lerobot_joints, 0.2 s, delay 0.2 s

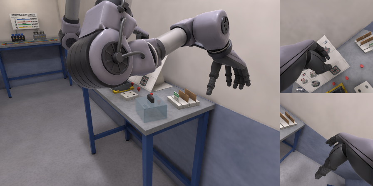R joints -38 21 141 6 -65 18, 283 -312 260, 0 0 -100, 100 0 0, 96, tips 15 -12 123, 26 105 124, 5 106 125, -16 106 122, -40 102 103. L joints -16 22 131 15 -75 11, 392 322 278, 2 0 -100, -100 6 -2, 17, tips 15 -31 125, 22 -63 126, 5 -63 125, -11 -40 65, -27 -38 60. Torso joints 724. Base. Camera -259 -674 501, 49 78 -40, 84 -54 -1
{"right_j1.pos": -38.2, "right_j2.pos": 21.2, "right_j3.pos": 141.2, "right_j4.pos": 5.8, "right_j5.pos": -65.2, "right_j6.pos": 18.0, "right_grip.pos": 100, "right_thumb_x.pos": 15.0, "right_thumb_y.pos": -12.0, "right_thumb_z.pos": 123.1, "right_index_x.pos": 25.9, "right_index_y.pos": 105.4, "right_index_z.pos": 124.4, "right_middle_x.pos": 5.0, "right_middle_y.pos": 106.3, "right_middle_z.pos": 125.3, "right_ring_x.pos": -16.1, "right_ring_y.pos": 106.2, "right_ring_z.pos": 121.7, "right_little_x.pos": -39.7, "right_little_y.pos": 102.0, "right_little_z.pos": 103.2, "left_j1.pos": -15.7, "left_j2.pos": 21.8, "left_j3.pos": 131.1, "left_j4.pos": 15.4, "left_j5.pos": -75.0, "left_j6.pos": 11.2, "left_grip.pos": 18, "left_thumb_x.pos": 15.3, "left_thumb_y.pos": -30.7, "left_thumb_z.pos": 124.5, "left_index_x.pos": 21.8, "left_index_y.pos": -62.7, "left_index_z.pos": 125.6, "left_middle_x.pos": 5.0, "left_middle_y.pos": -62.6, "left_middle_z.pos": 125.2, "left_ring_x.pos": -11.3, "left_ring_y.pos": -39.7, "left_ring_z.pos": 65.4, "left_little_x.pos": -27.1, "left_little_y.pos": -38.1, "left_little_z.pos": 59.5, "t1.pos": 723.7, "forward.pos": 0.0, "left.pos": 0.0, "turn_left.pos": 0.0}

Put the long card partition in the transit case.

{"right_j1.pos": -38.3, "right_j2.pos": 21.3, "right_j3.pos": 141.2, "right_j4.pos": 5.9, "right_j5.pos": -65.1, "right_j6.pos": 18.2, "right_grip.pos": 100, "right_thumb_x.pos": 15.0, "right_thumb_y.pos": -12.0, "right_thumb_z.pos": 123.1, "right_index_x.pos": 25.9, "right_index_y.pos": 105.4, "right_index_z.pos": 124.4, "right_middle_x.pos": 5.0, "right_middle_y.pos": 106.3, "right_middle_z.pos": 125.3, "right_ring_x.pos": -16.1, "right_ring_y.pos": 106.2, "right_ring_z.pos": 121.8, "right_little_x.pos": -39.7, "right_little_y.pos": 102.0, "right_little_z.pos": 103.2, "left_j1.pos": -15.7, "left_j2.pos": 21.7, "left_j3.pos": 131.1, "left_j4.pos": 15.3, "left_j5.pos": -75.0, "left_j6.pos": 11.1, "left_grip.pos": 18, "left_thumb_x.pos": 15.3, "left_thumb_y.pos": -30.1, "left_thumb_z.pos": 124.6, "left_index_x.pos": 21.8, "left_index_y.pos": -62.6, "left_index_z.pos": 125.7, "left_middle_x.pos": 5.0, "left_middle_y.pos": -62.6, "left_middle_z.pos": 125.3, "left_ring_x.pos": -11.3, "left_ring_y.pos": -39.7, "left_ring_z.pos": 65.8, "left_little_x.pos": -27.0, "left_little_y.pos": -38.2, "left_little_z.pos": 59.7, "t1.pos": 723.7, "forward.pos": -66.2, "left.pos": -96.5, "turn_left.pos": 0.0}
